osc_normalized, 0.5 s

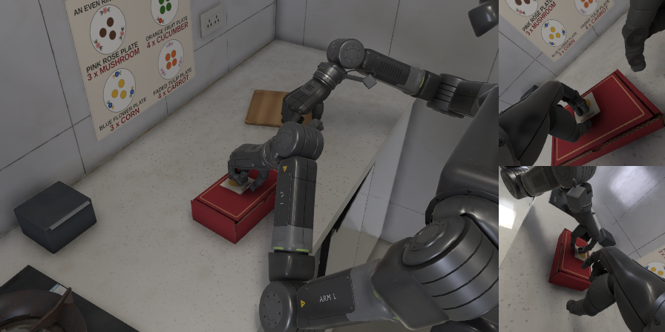R 453 -156 131, 7 20 -98, 30 93 21, 44, tips 15 6 124, 15 88 125, 6 44 75, -10 40 66, -21 40 59. L 492 -3 79, 16 0 -99, -99 5 -16, 14, tips 15 -31 124, 23 -60 125, 6 -60 125, -10 -41 63, -21 -39 58. Base. Camera 14 676 777, 45 -65 -62, -82 -57 0

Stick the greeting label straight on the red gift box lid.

[0.000, 0.000, 0.000, 0.000, 0.000, 0.000, 0.08, 0.000, 0.000, 0.000, 0.000, 0.000, 0.000, 0.000, 0.000, 0.000, 0.000, 0.000, 0.000, 0.000, 0.000, 0.000, 0.007, -0.004, -0.069, 0.012, 0.424, -0.002, 0.74, 0.000, -0.025, -0.001, 0.001, 0.011, -0.001, 0.000, 0.016, -0.002, 0.000, 0.007, 0.013, 0.000, 0.000, 0.000, 0.000, 0.000, 0.000]
